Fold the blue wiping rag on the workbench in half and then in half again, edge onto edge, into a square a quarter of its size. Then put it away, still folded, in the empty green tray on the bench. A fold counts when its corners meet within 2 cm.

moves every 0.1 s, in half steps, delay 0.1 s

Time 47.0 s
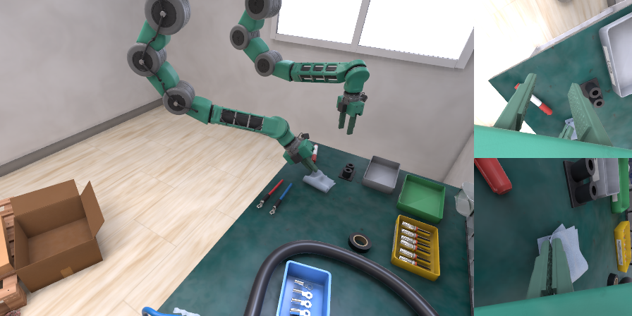C535 R586668460570568476557427462003e451600480 L620645502507600495526493404049e539590560

R506440485495504489500
R512436479495506489500
R525434471497506488500e496500500 Le500490500
R533446468497506490500
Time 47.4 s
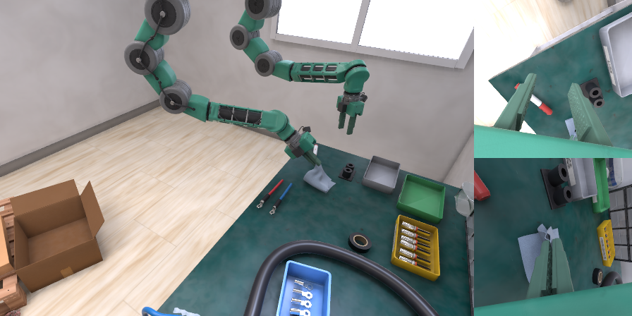C535 R588656457574561472550422462003e449599480 L620645501507600495526493404049e539589560

R541470469497506494500
R542490475
R529500485
R511500493500502500500
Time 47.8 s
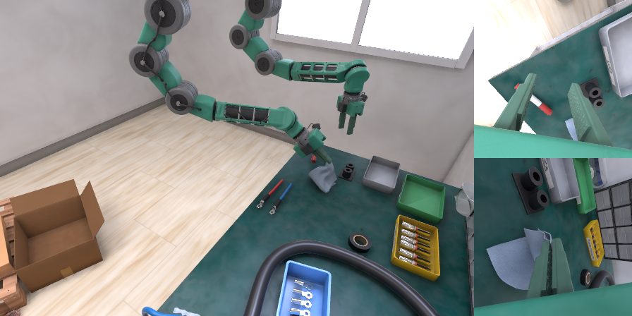C535 R596652452575559470547420462003e455600480 L620644501507600495526493404049e539589560

hold
hold
hold
hold
hold
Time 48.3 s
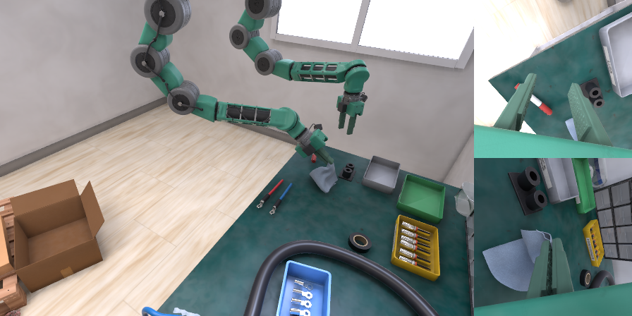C535 R596653451574559469547421461003e456600480 L620645501507600495526493404049e539589560

R498500502
hold
hold
hold
R515498492495504490500
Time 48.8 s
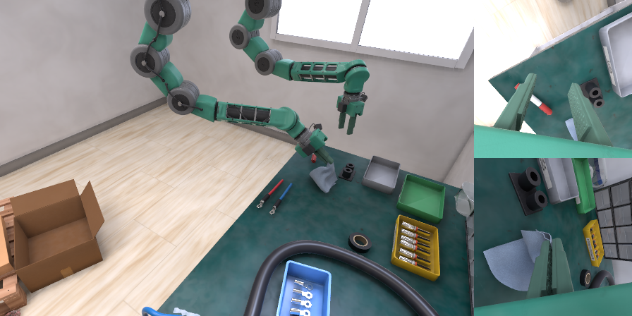C535 R595653452574559469547421462003e455600480 L620645502507600495526493404049e539589560

R529494485492508481500
R536494482489510477500
R534494482489508477500
R523498489492506485500
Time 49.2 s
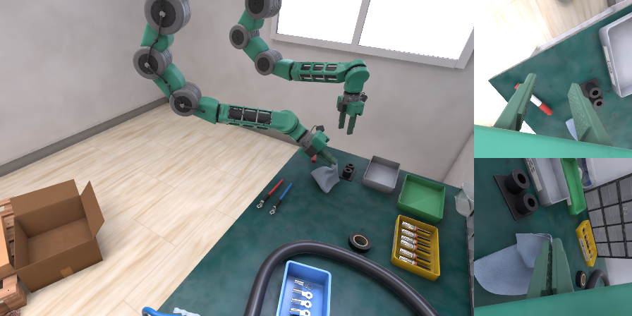C535 R602651448580546461534413465003e459602479 L620645502507600495526493404049e539589560

hold
hold
hold
hold
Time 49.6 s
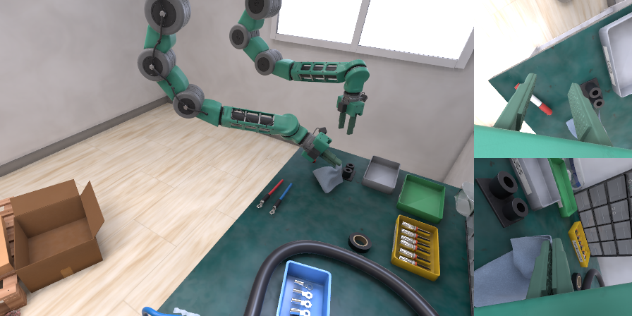C535 R603651448580544459531411465003e460603479 L620645501507600495526493404049e539589560

R509506493
R517514488
R511522493502500504500
R498526504505500508500
R478530519507498513500
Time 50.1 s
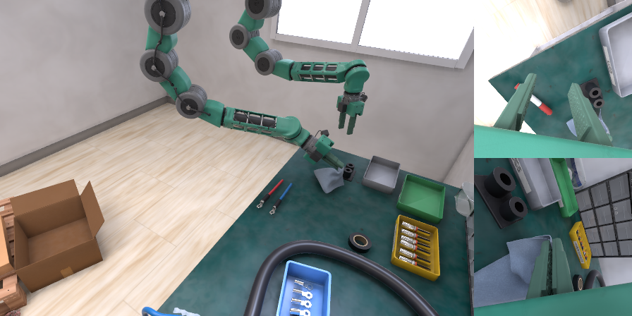C535 R605654446580545460532412465003e463603479 L620644501507600495526493404049e539589560

R465530530508496517500
R456528535508496517500
R454528535508498517500
R454532535508498519500
